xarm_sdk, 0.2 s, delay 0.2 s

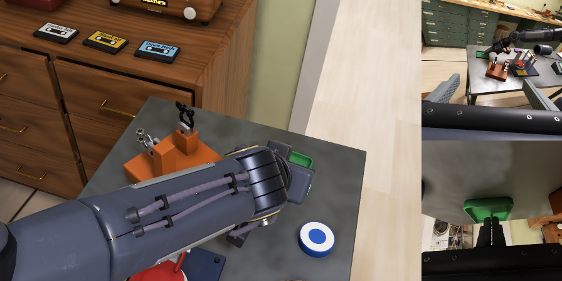R 597 -344 35, 62 42 -67, -56 83 0, 2. L 408 76 315, 31 -85 -43, -89 -41 16, 110. Camera 267 -667 555, 36 60 -72, 87 -49 3
right.set_servo_cartesian([597.1, -344.0, 34.6, 179.9, 48.3, -145.8])
right.set_gripper_position(14)
left.set_servo_cartesian([408.0, 76.1, 315.2, 159.0, -62.6, -46.3])
left.set_gripper_position(850)

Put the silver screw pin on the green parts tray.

right.set_servo_cartesian([596.8, -344.4, 31.7, 179.9, 48.2, -145.7])
right.set_gripper_position(0)
left.set_servo_cartesian([407.9, 76.2, 315.2, 159.1, -62.7, -46.4])
